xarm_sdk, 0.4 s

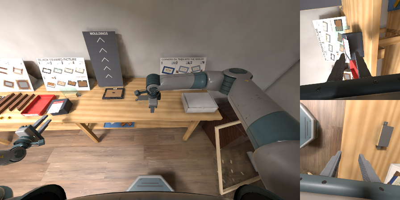R 575 -12 145, 21 1 -98, 98 2 21, 54. L 514 712 89, 95 16 -26, -25 -5 -97, 30. Base. Head 0 48. Camera 134 3 712, 67 0 -75, 0 -100 0
right.set_servo_cartesian([575.3, -11.6, 144.5, 168.0, -0.1, 91.1])
right.set_gripper_position(356)
left.set_servo_cartesian([513.6, 712.0, 88.9, -104.9, -0.3, -80.1])
left.set_gripper_position(199)
base.move(0.0, 0.0, 0.0)
head.move(0.0, 48.1)

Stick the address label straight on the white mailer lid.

right.set_servo_cartesian([575.3, -11.8, 144.5, 168.0, -0.2, 91.1])
left.set_servo_cartesian([534.9, 714.8, 85.8, -104.9, -0.3, -80.1])
base.move(0.1, -0.1, 0.0)
